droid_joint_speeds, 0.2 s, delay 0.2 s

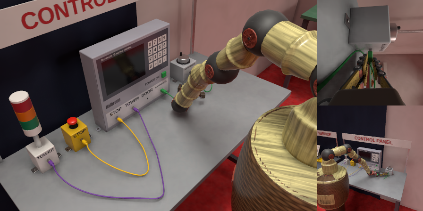R joints 42 87 42 19 -127 66 65, 499 -696 900, 2 -100 -6, 1 -6 100, 13. Torso joints 484. Base. Camera 213 557 1735, 29 -72 -63, -94 -35 -2

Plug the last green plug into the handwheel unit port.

[-0.01, 0.03, -0.04, -0.01, 0.01, -0.01, -0.02, 1.00, 0.000, 0.000, 0.000, 0.00]
